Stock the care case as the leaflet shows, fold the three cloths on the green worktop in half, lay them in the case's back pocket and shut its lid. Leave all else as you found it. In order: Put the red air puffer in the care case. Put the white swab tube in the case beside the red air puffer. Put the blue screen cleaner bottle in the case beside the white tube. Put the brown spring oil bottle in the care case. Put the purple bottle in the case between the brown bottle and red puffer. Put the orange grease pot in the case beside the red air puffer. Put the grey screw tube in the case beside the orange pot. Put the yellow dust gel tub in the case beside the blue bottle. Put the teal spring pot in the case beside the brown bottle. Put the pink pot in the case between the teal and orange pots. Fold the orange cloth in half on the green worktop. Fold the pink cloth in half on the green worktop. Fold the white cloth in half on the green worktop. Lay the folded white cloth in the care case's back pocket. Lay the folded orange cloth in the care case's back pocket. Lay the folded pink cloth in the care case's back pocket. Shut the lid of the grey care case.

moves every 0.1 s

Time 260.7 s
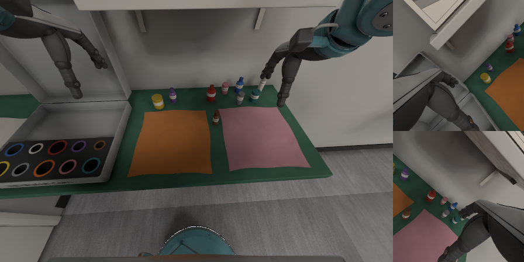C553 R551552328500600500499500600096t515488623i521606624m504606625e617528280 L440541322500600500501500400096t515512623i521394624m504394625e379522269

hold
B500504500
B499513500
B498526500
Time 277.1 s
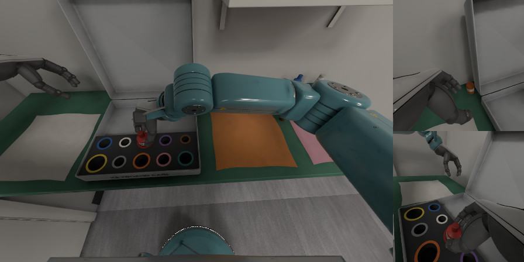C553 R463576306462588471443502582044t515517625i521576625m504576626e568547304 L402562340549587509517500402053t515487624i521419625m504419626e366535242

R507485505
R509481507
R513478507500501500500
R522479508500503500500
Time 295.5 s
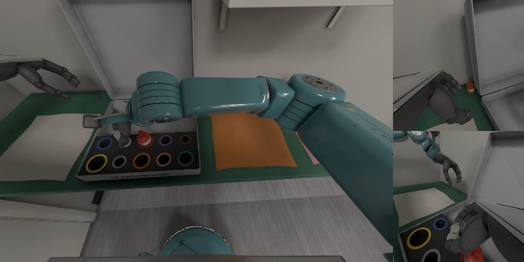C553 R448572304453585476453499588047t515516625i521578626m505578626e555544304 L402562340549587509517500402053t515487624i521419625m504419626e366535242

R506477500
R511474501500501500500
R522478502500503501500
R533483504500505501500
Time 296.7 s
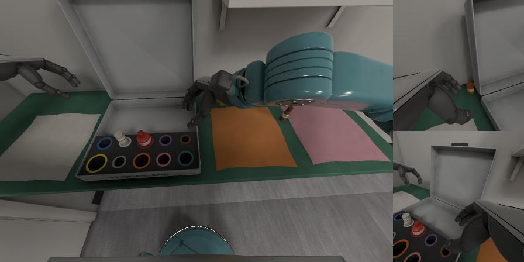C553 R499560311445583490481499598048t515515625i521578626m505578626e599540295 L402562340549587509517500402053t515487624i521419625m504419626e366535242

R552500509499511500500
R552501510499512500500
R551502511500513500500
R550503511500513500500
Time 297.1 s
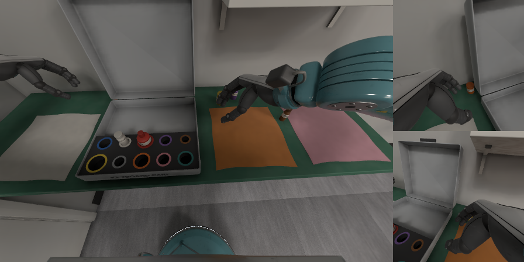C553 R521560316443582500500499600048t515515625i521578626m505578626e617540280 L402562340549587509517500402053t515487624i521419625m504419626e366535242

R550503512500514500500e531496461
R550503513500515501500e527494460
R551503514500516501500
R551504514500516500500
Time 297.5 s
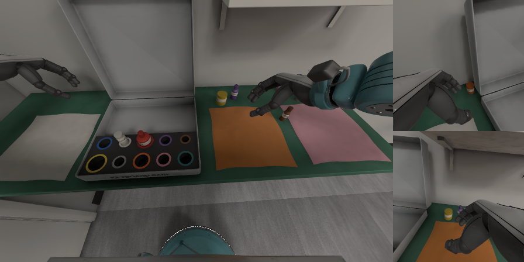C553 R543561322444582513522499598048t515515625i521578626m505578626e629539263 L402562340549587509517500402053t515487624i521419625m504419626e366535242

R550503514500515500500
R549503514500515500500
R549503513500516500500
R550504514500516500500
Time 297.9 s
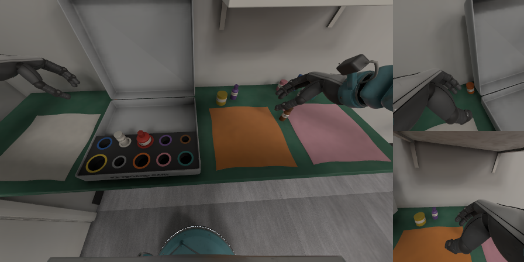C553 R565563329448581526544500590048t515515625i521578626m505578626e634537249 L402562340549587509517500402053t515487624i521419625m504419626e366535242

R549504516501515501500
R547504518501515501500
R546504522500514500500
R545505525500513500500
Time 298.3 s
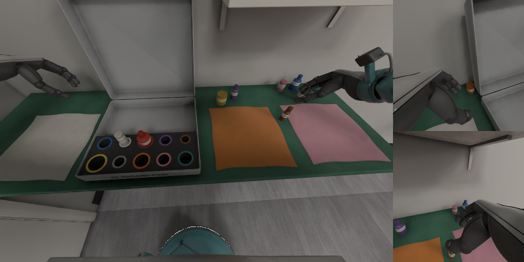C553 R586565338453581536562500579048t515515625i521578626m505578626e636536242 L402562340549587509517500402053t515487624i521419625m504419626e366535242

R543506528500512500500
R540506530500512499500
R537505530500511499500
R533505530500509500500
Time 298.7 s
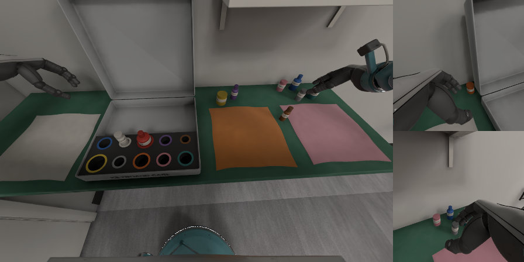C553 R603567351460581543574500568048t515515625i521578626m505578626e635538246 L402562340549587509517500402053t515487624i521419625m504419626e366535242

R527505530501508500500e495502519
R522506530501507499500e493502523
R516507529501506499500e492506523
R510509527500504500500
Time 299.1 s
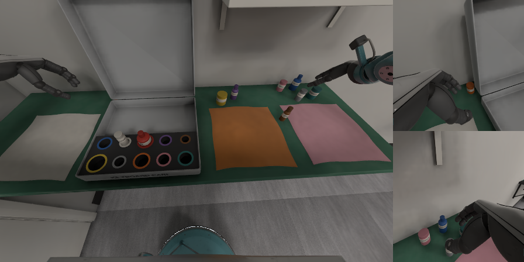C553 R612570364464581547580500560048t515515625i521578626m505578626e632539255 L402562340549587509517500402053t515487624i521419625m504419626e366535242

R506507524500503500500
R503506521
R501505517501502499500
R500505514
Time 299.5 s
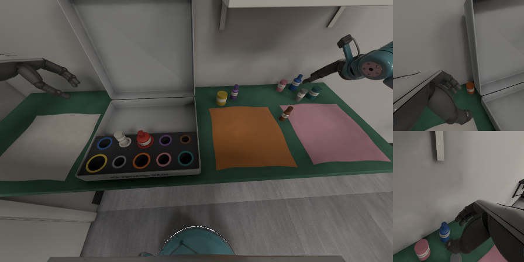C553 R613573372466581548581500558048t515515625i521578626m505578626e628542263 L402562340549587509517500402053t515487624i521419625m504419626e366535242

R500504510
R501502507
hold
R500500501
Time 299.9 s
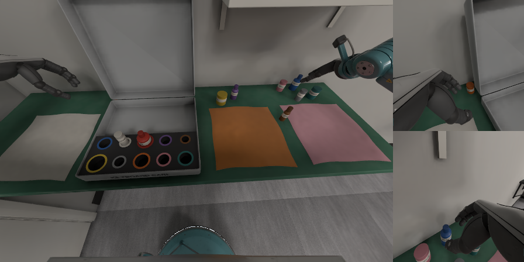C553 R614574375466581548582499558048t515515625i521578626m505578626e627543266 L402562340549587509517500402053t515487624i521419625m504419626e366535242

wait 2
R499501501
R498503502
R497507505
R496509507
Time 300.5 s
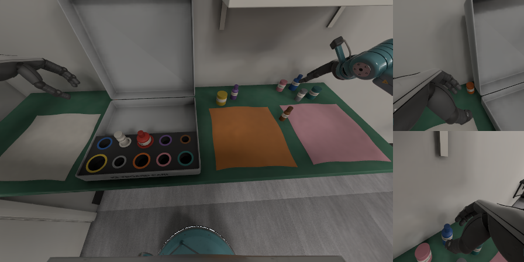C553 R613575376466581548582499558048t515515625i521578626m505578626e626543267 L402562340549587509517500402053t515487624i521419625m504419626e366535242

R495511508
R495512508499501500500
R496510507
R496508506
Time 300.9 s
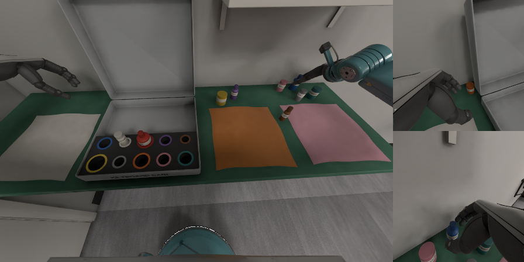C553 R611580379467581548582500557048t515515625i521578626m505578626e624545271 L402562340549587509517500402053t515487624i521419625m504419626e366535242

R498505504
R498503502
R499501501
hold
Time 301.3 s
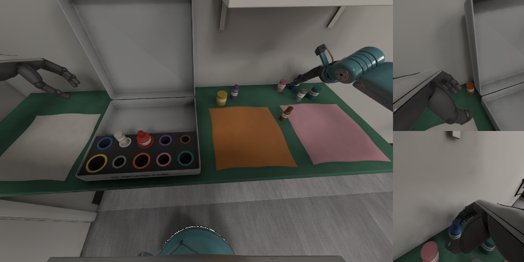C553 R610581381467581548582500557048t515515625i521578626m505578626e623546272 L402562340549587509517500402053t515487624i521419625m504419626e366535242

hold
Rt500505500i500497500m500496500
Rt500507500i500495500m500494500
Ri500494500m500494500
Rt500505500i500494500m500494500
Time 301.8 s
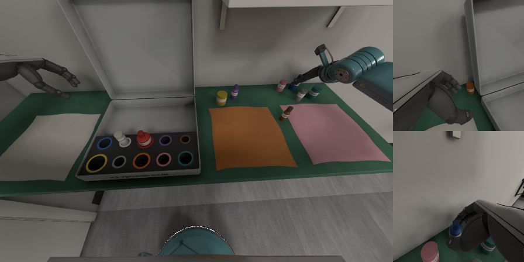C553 R610581381467581548582500557037t515521625i521573626m505573626e623546272 L402562340549587509517500402053t515487624i521419625m504419626e366535242

Rt500504500i500494500m500494500
Rt500504500i500494500m500494500
Rt500504500i500494500m500494500
Rt499505500i500494500m499494500
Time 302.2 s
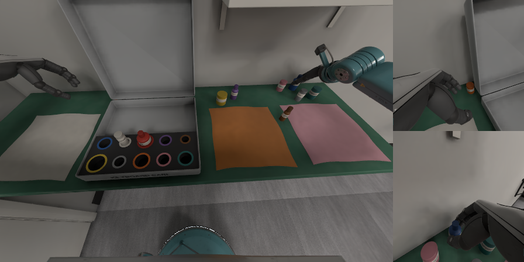C553 R610581381467581548582500557027t516525625i521566626m505566626e623546272 L402562340549587509517500402053t515487624i521419625m504419626e366535242

Rt500501499i500498499m500498499
R500501500t500506499i500497499m500498499
Rt501510497i499495498m500497498
Rt501512497i499494498
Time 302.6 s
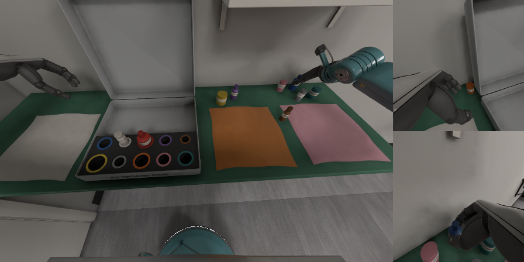C553 R610581381467581548582500557025t516525624i521565625m504565626e623546272 L402562340549587509517500402053t515487624i521419625m504419626e366535242

Rm500496498
Ri500493498m500495498
Rt500511498
hold
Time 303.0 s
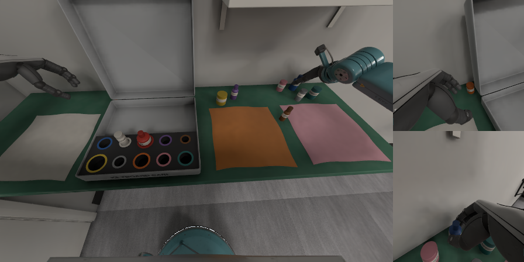C553 R610581381467581548582500557024t516526624i521565625m504565625e623546272 L402562340549587509517500402053t515487624i521419625m504419626e366535242

hold
R500497500
R500493499
R499487498
